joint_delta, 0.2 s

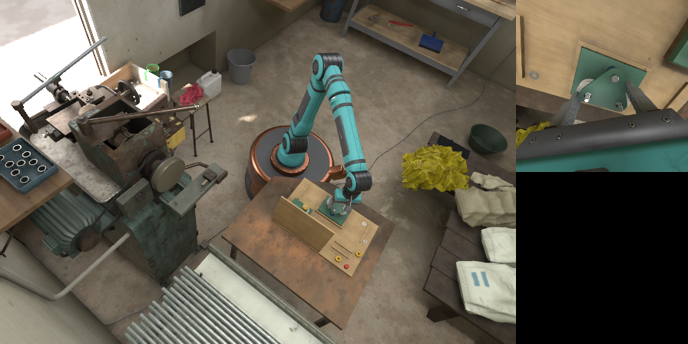R joints -48 0 110 0 70 -165, 447 424 865, 0 -1 -100, 54 -84 1, 80. Base. Camera 1303 383 2077, -52 -25 -82, -58 80 13

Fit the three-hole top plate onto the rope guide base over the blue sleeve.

R500500501500499500490 B500500500
